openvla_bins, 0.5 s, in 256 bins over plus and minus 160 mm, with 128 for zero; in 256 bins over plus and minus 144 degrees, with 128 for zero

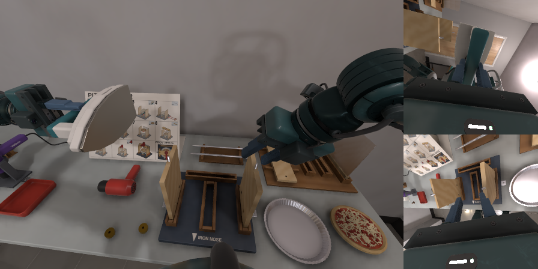R 119 46 339, -35 46 81, 92 33 21, 40. L -263 -45 342, 99 7 -9, 0 -79 -62, 26. Base. Camera 1296, 0 -79 -61

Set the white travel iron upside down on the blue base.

111 93 119 124 103 149 209 219 135 121 128 128 128 1 128 128 128
